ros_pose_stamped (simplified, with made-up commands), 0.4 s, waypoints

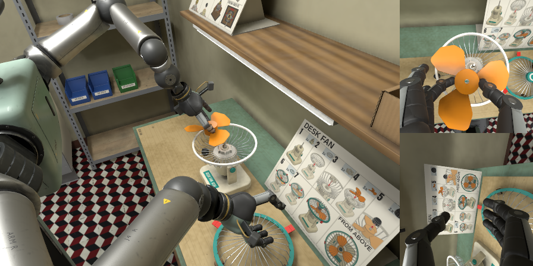R 569 -366 258, 76 -10 -64, -64 -17 -75, 64, tips 0 -41 145, 23 40 147, 0 40 147, -23 40 146. L 580 30 290, 47 -7 -88, -15 -99 0, 41, tips 0 31 145, 23 -77 145, 0 -28 146, -23 -78 145. Base. Camera 310 -695 850, 24 75 -61, 92 -37 -10
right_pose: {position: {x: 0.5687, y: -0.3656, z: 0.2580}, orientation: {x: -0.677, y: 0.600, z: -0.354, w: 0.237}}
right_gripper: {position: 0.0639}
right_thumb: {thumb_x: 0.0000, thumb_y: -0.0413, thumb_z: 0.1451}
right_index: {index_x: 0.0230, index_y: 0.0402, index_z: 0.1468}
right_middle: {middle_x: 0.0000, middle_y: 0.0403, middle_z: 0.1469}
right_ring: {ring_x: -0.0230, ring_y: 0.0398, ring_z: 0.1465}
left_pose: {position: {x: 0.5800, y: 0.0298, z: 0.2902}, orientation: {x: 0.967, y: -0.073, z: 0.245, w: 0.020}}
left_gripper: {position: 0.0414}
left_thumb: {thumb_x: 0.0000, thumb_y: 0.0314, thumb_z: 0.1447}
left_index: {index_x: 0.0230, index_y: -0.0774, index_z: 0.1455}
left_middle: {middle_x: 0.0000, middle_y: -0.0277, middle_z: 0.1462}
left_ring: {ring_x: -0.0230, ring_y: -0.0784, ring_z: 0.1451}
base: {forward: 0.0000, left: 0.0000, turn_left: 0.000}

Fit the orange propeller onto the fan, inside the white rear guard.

right_pose: {position: {x: 0.5688, y: -0.3664, z: 0.2575}, orientation: {x: -0.677, y: 0.600, z: -0.354, w: 0.237}}
right_gripper: {position: 0.0642}
right_thumb: {thumb_x: 0.0000, thumb_y: -0.0417, thumb_z: 0.1451}
right_index: {index_x: 0.0230, index_y: 0.0404, index_z: 0.1472}
right_middle: {middle_x: 0.0000, middle_y: 0.0407, middle_z: 0.1468}
right_ring: {ring_x: -0.0230, ring_y: 0.0397, ring_z: 0.1464}
left_pose: {position: {x: 0.6097, y: 0.0091, z: 0.2895}, orientation: {x: 0.965, y: -0.081, z: 0.249, w: 0.025}}
left_gripper: {position: 0.0258}
left_thumb: {thumb_x: 0.0000, thumb_y: 0.0223, thumb_z: 0.1427}
left_index: {index_x: 0.0230, index_y: -0.0773, index_z: 0.1456}
left_middle: {middle_x: 0.0000, middle_y: -0.0137, middle_z: 0.1422}
left_ring: {ring_x: -0.0230, ring_y: -0.0781, ring_z: 0.1453}
